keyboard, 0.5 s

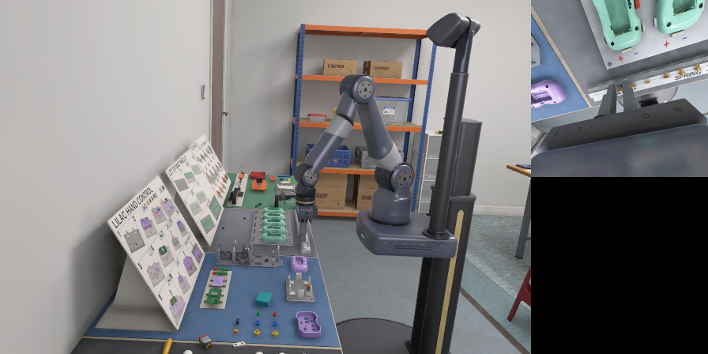R 155 554 1388, 1 100 0, 1 0 100, 14. Base. Camera 582, 1 24 97, 100 -4 0

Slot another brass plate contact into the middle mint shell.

> x6
